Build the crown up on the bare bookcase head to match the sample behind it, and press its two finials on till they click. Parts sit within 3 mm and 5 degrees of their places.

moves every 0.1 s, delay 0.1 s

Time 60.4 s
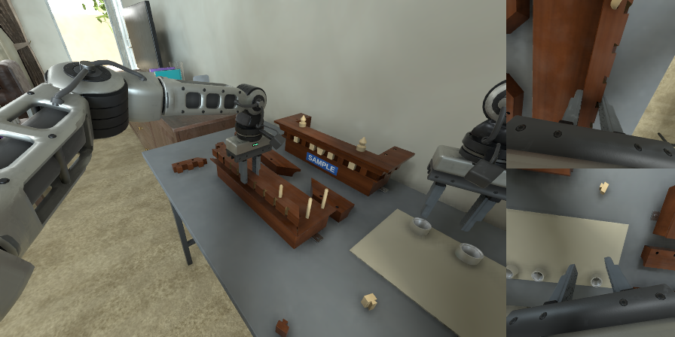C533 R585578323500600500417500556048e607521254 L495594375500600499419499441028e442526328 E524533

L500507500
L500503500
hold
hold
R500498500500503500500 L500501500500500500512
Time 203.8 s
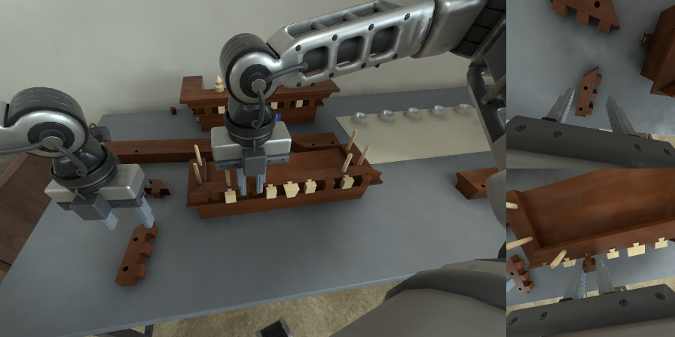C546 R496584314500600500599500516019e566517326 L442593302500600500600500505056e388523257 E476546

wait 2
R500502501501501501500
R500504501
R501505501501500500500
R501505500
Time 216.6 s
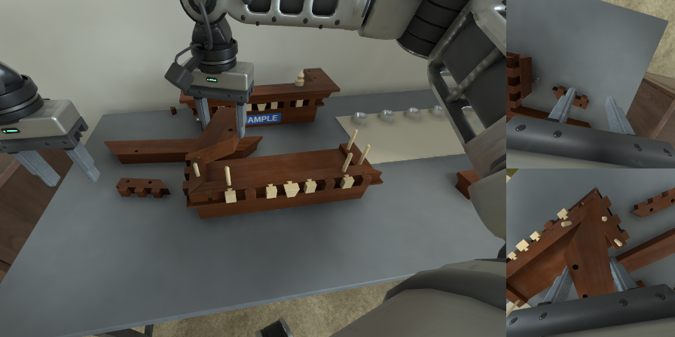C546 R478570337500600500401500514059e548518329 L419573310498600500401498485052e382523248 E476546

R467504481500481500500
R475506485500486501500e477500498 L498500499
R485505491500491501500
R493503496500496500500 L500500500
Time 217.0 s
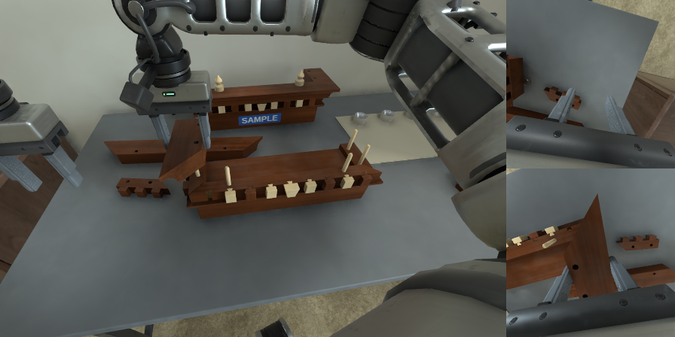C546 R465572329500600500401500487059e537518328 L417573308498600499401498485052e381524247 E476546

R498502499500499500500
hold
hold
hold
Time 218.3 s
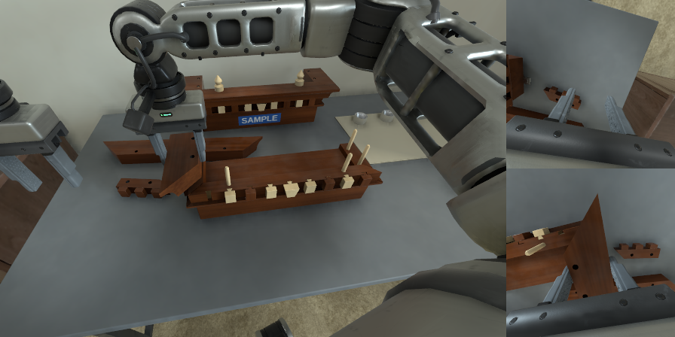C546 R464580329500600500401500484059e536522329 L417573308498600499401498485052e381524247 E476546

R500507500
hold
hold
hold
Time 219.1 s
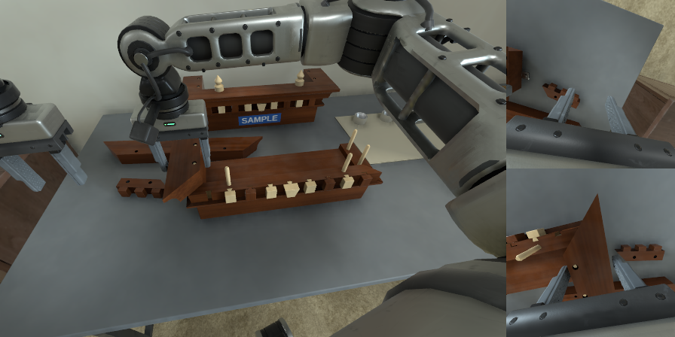C546 R464582329500600500401500484072e536523329 L418575311498600499404498471056e382524250 E476546

R503486501500503500500 L508515519501470500500
R507481502500506500500 L509517522501467500500
R514480503500513500500 L509518524501465499500
R521483503500520500500 L509518524501464499500
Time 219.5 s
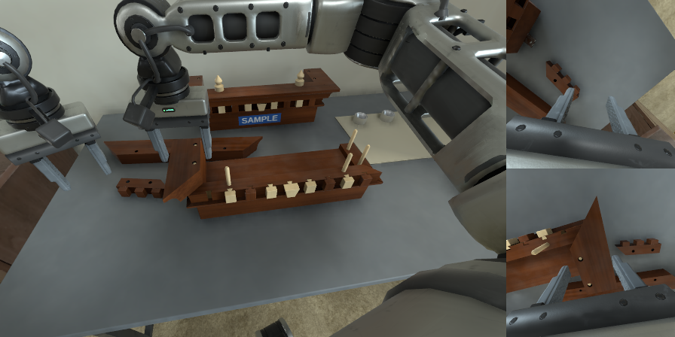C546 R467574330500600500400500496072e539519329 L421582321499600499430499429056e388527258 E476546

R528486505500527500500 L509518524501464500500
R534489507500533500500 L509517523501465500500e517504519
R536492507500535500500e534492497 L508515521501468500500
R536492507499535500500e534492495 L506513518501473500500
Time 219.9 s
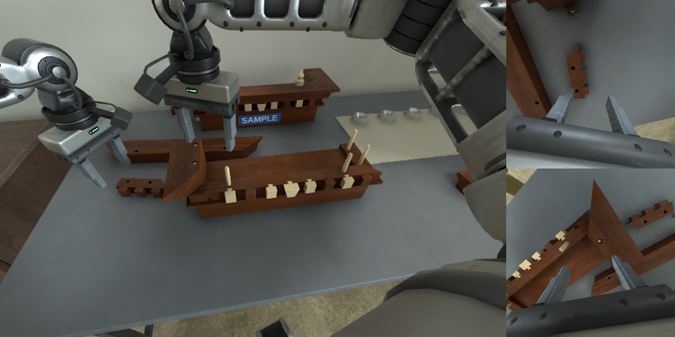C546 R481569332500600501409499541072e553516328 L425590331500600500475500403056e395530266 E476546

R536492507499535500500 L504510513500481500500
R536492507500535499500 L503506508500488500500
R536492507500535499500 L502502503
R535491506500535500500
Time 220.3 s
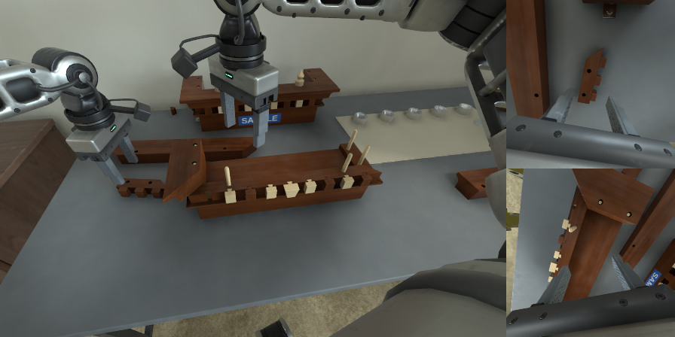C546 R497566335500600500443500582072e568515325 L426593335500600500495500400056e398532269 E476546

R536491506500535500500
R535492507499534500500e528498487
R532493507499531499500
R527494505500526499500
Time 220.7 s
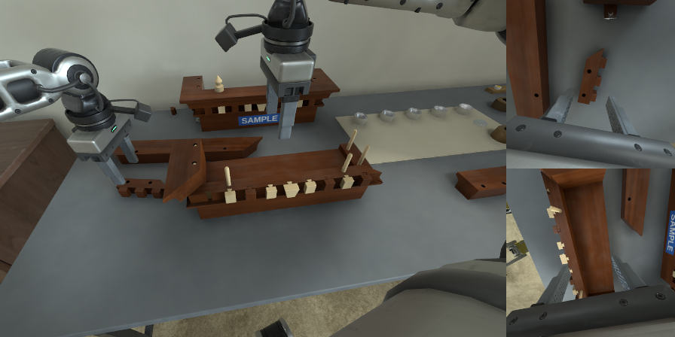C546 R512562338500600500491500600072e582515320 L426593335500600500495500400056e398532269 E476546

R519496503500518500500
R512497502500511500500
R505499501500506499500
hold
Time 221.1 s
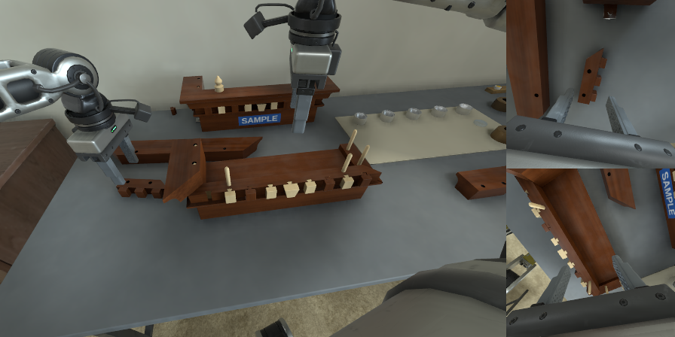C546 R518561339500600500511500599072e586515317 L426593335500600500495500400056e398532269 E476546

hold
hold
L495506501
R500500500 L489513501
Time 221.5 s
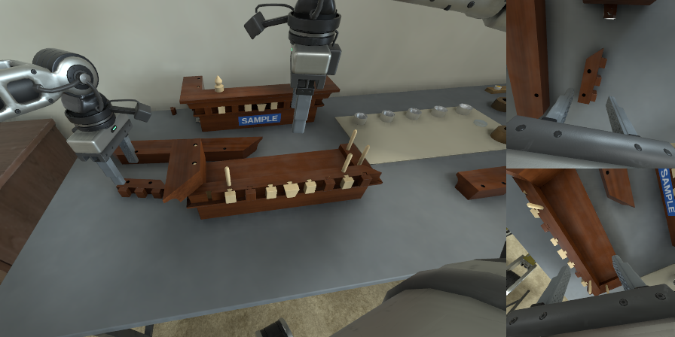C546 R518561339500600500511500599072e586515317 L426594335500600500495500400056e398532269 E476546

L486521501
L486526501
L491527500
L496524500
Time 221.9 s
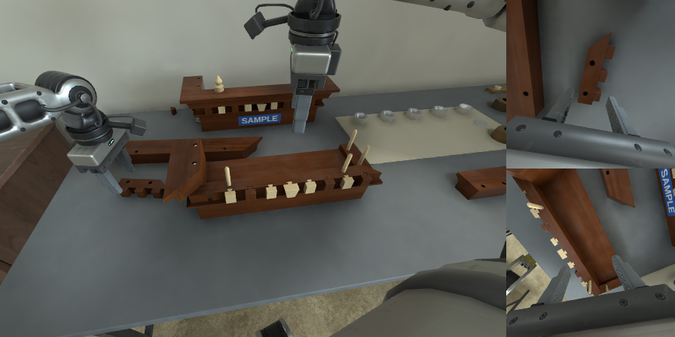C546 R518561339500600500511500599072e586515317 L420604335500600500495500400056e397538268 E476546

L499517500
L500509500
L500504500
hold
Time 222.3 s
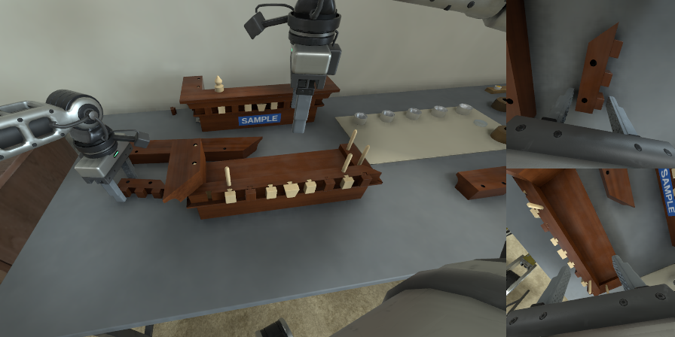C546 R518561339500600500511500599072e586515317 L420610335500600500495500400056e398540268 E476546

hold
L501500500500499500460
L501500500500499500460
L500500500500500500460
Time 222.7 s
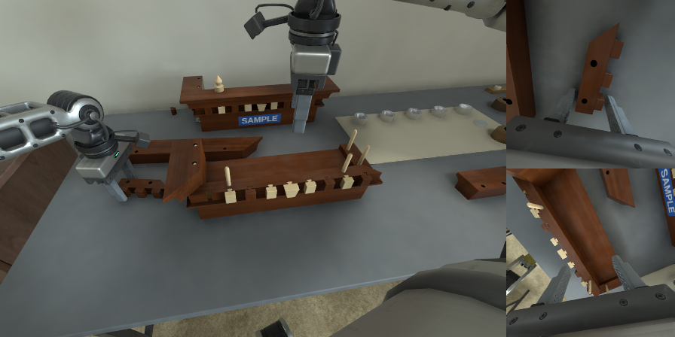C546 R518561339500600500511500599072e586515317 L420610335500600500496500400039e398540268 E476546

L500500500500501500490
L500500500500500500490
L500500500500500500490
hold
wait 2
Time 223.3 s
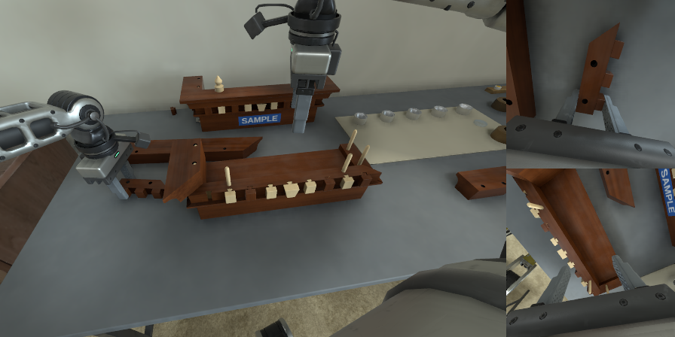C546 R518561339500600500511500599072e586515317 L420610335500600500495500400039e398540268 E476546

hold
L500496500
L499490500
L497481500
L495473499
L492464499
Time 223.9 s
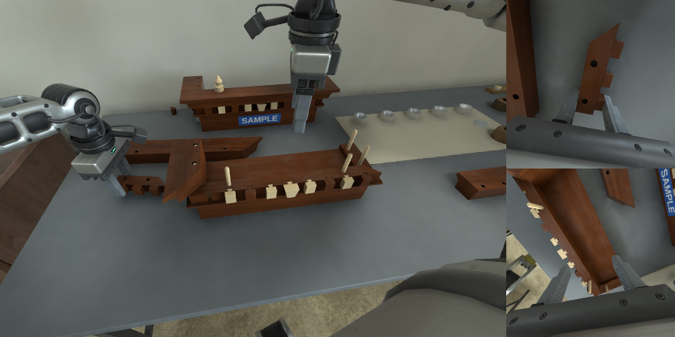C546 R518561339500600500511500599072e586515317 L419604335500600500495500400039e396536267 E476546

L489457498
L487454498
L485453498
L484453498
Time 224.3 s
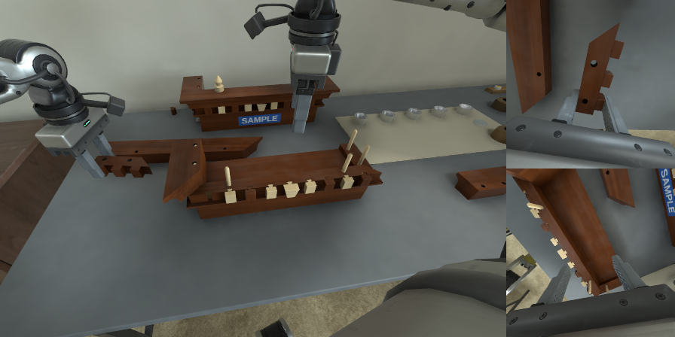C546 R518561339500600500511500599072e586515317 L414585334500600500495500400039e394527265 E476546

L485454498
L487458498
L489464498
L492475499
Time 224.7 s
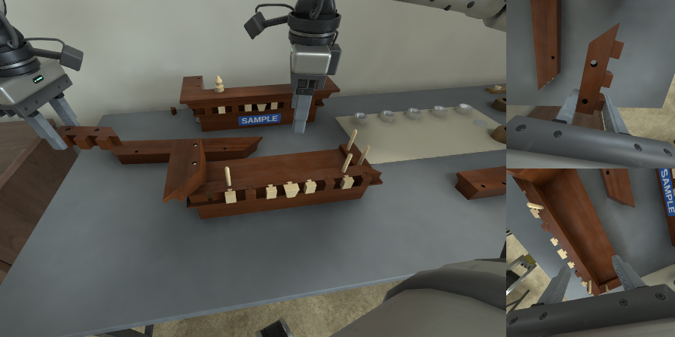C546 R518561339500600500511500599072e586515317 L408565333500600500495500400039e394519263 E476546

L495484500
L498493500
hold
hold
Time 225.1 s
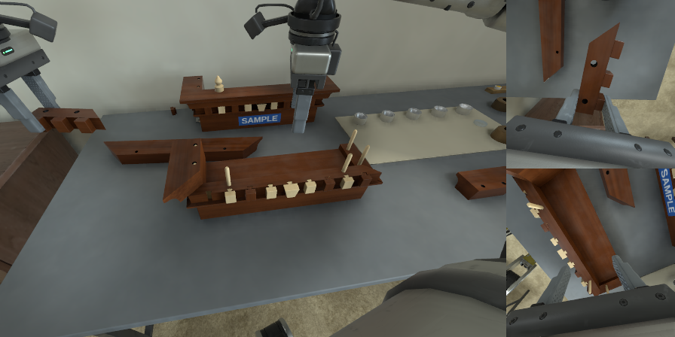C546 R518561339500600500511500599072e586515317 L406559333500600500495500400039e395517263 E476546

L500500500
hold
B500500503
B500500509
B500500517
B500500526
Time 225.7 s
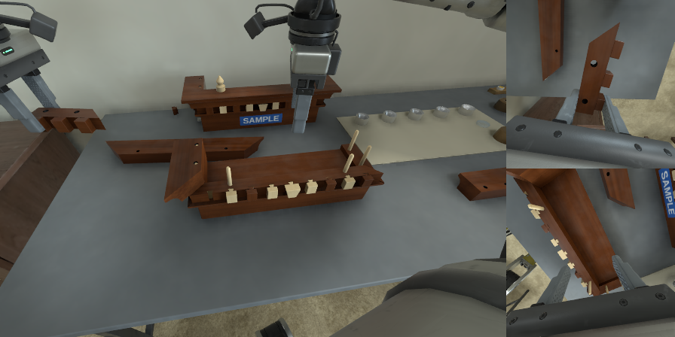C546 R518561339500600500511500599072e585515318 L406559333500600500495500400039e394517262 E476546

R499500500 L499500499 B500500535
B500500543
B499500551
B499500557
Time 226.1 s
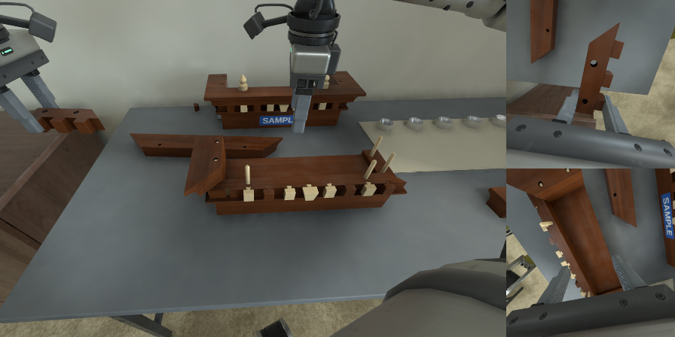C546 R518561339500600500511500599072e584515319 L406559333500600500495500400039e394517261 E476546

B500500563
R499500500 L499500500 B500500569
B500500573
L499500499 B499500576
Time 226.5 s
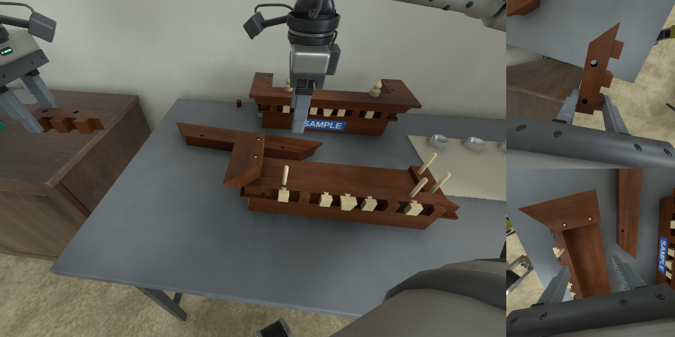C546 R518561339500600500511500599072e583515320 L405559333500600500495500400039e393517260 E476546

B499500578
R500500500500499501500 L500500499500499500500 B500500580
B500500580
R500500500500500500500 B500500579
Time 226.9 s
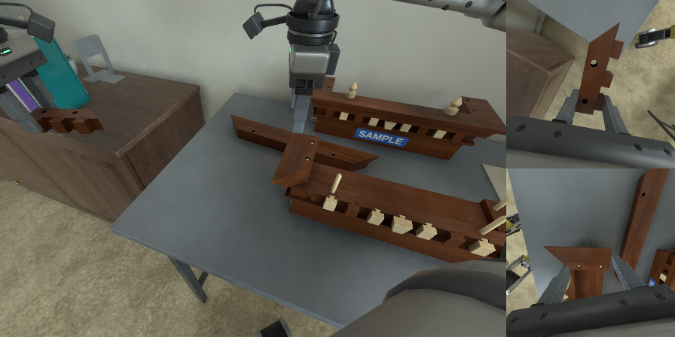C546 R518561339500600500510500599072e583515320 L405560333500600500496500400039e393517259 E476546

B499500577
B499500575
B499500571
B500500566
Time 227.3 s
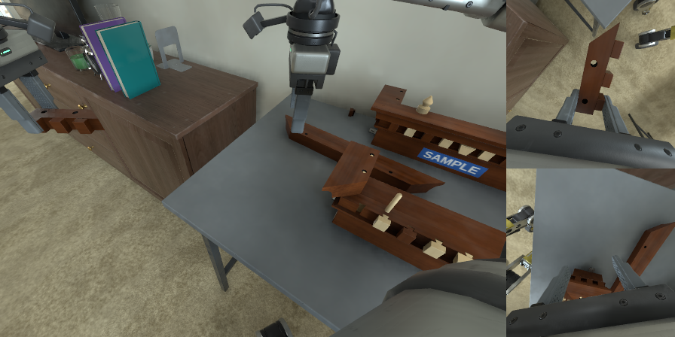C546 R518561339500600500510500599072e583515320 L405560333500600500496500400039e393517260 E476546

L501500501 B500500560
R501500500 B500500553
B500500546
L501499500 B500500539
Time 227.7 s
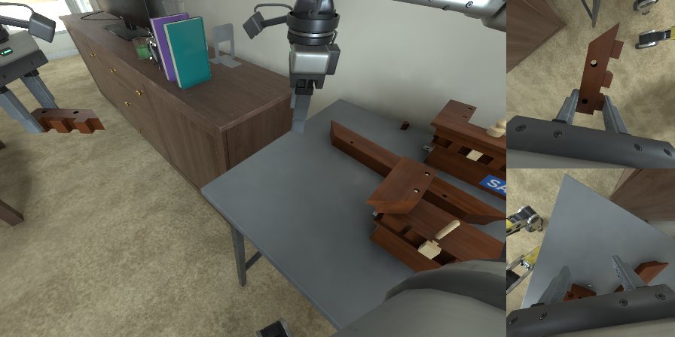C546 R518561339500600500510500599072e584515319 L406560333500600500496500400039e394517261 E476546

B500500531
L501499500500501500500 B500500522
R501500500 B500500512
L501500501 B502500505
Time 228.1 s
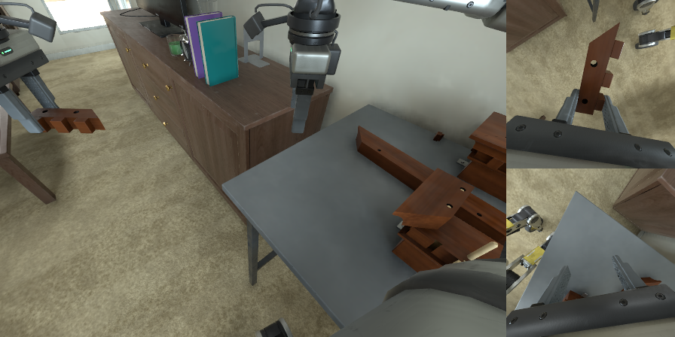C546 R518561339500600500510500599072e586515317 L406559333500600500495500400039e395517263 E476546

R501500500 B512500504
B527500508
B540500512
B544500513
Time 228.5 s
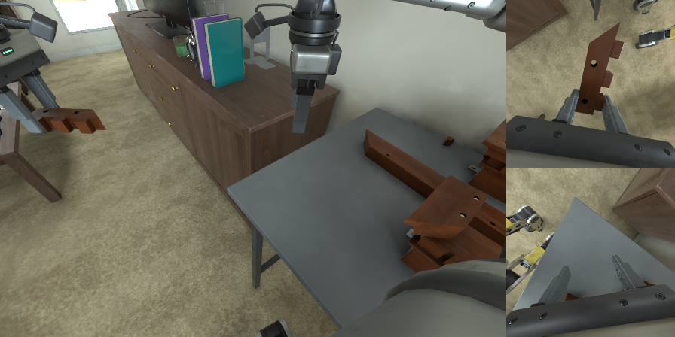C546 R518561339500600500510500599072e584516320 L406559333500600500495500400039e393517265 E476546

B537500511
B521500506
hold
hold
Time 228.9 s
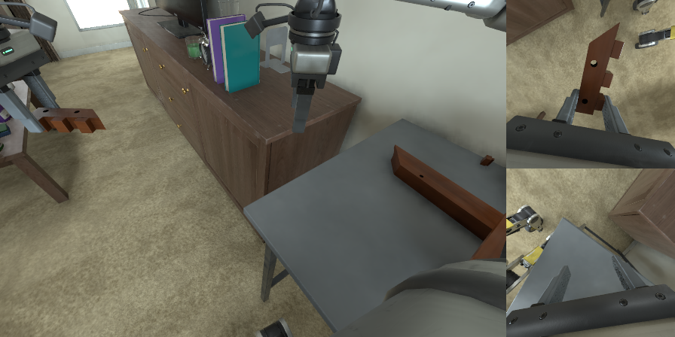C546 R518561339500600499510500599072e586515316 L406560333500600499495499400039e395517263 E476546

hold
hold
hold
hold
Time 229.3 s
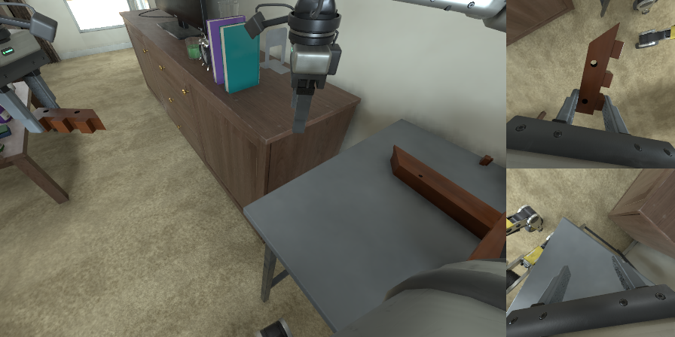C546 R518561339500600500510500599072e586515317 L406559333500600500495500400039e395517263 E476546

R505501501500501500500
R512503502500502499463
R523507504499503498500
R533509506499504497500
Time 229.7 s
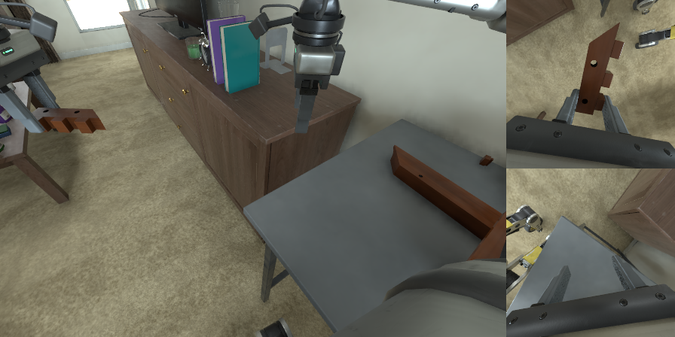C546 R522562340501600500512500599055e590517315 L406559333500600500495500400039e395517263 E476546

R541511507499505496500
R546512508499506496500
R548513510499506496500
R548513513499506495500
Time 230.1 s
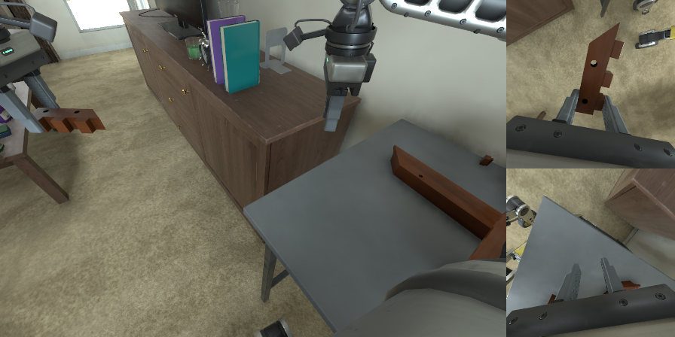C546 R540567343506600498520501598035e600524308 L406559333500600500495500400039e395517263 E476546

R546513516499507495500
R544513520500507495500
R543514523500507495500
R542514525500507495500e503501496
